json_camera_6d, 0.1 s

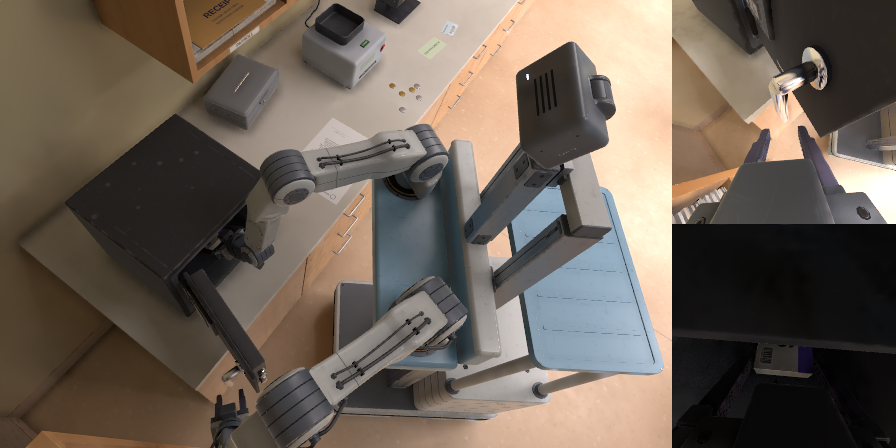R -354 43 1280, -66 -9 75, 58 -69 43, 80. L -252 415 1062, -24 -14 96, 96 -19 22, 40. Camera 1235, 12 -46 -88
{"right": {"position": [-0.354, 0.043, 1.280], "rotation": [-0.478, -0.719, -0.504, 0.581, -0.690, 0.433], "gripper": 0.080}, "left": {"position": [-0.252, 0.415, 1.062], "rotation": [-0.154, -0.972, -0.177, 0.957, -0.191, 0.217], "gripper": 0.040}}

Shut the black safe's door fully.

{"right": {"position": [-0.350, 0.044, 1.278], "rotation": [-0.478, -0.719, -0.504, 0.581, -0.689, 0.433], "gripper": 0.080}, "left": {"position": [-0.252, 0.415, 1.062], "rotation": [-0.154, -0.972, -0.177, 0.957, -0.191, 0.217], "gripper": 0.040}}
